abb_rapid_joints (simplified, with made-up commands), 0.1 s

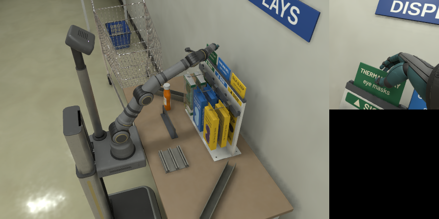R joints -4 29 9 43 33 34 -7, 662 195 502, 46 61 -64, 80 3 60, 26, tips 13 20 104, 20 59 105, 5 58 105. Torso joints 577. Base. Camera 45 -1083 1344, 18 71 -68, 96 -27 -3
MoveAbsJ [-4.0,29.3,9.3,42.6,33.0,33.9,-6.9], v10, fine, tool0;
g_MoveTo 26.0;
Set_thumb [13.2,20.0,104.5];
Set_index [20.0,58.8,105.5];
Set_middle [5.1,58.3,105.1];
Set_torso [577.5];
Set_base [0.0,0.0,0.0];

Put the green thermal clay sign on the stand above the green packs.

MoveAbsJ [-1.9,27.3,12.6,46.1,36.2,29.1,-13.3], v150, fine, tool0;
g_MoveTo 26.1;
Set_thumb [13.5,19.3,104.4];
Set_index [19.8,59.3,105.0];
Set_middle [5.0,58.2,105.2];
Set_base [0.1,0.0,0.0];
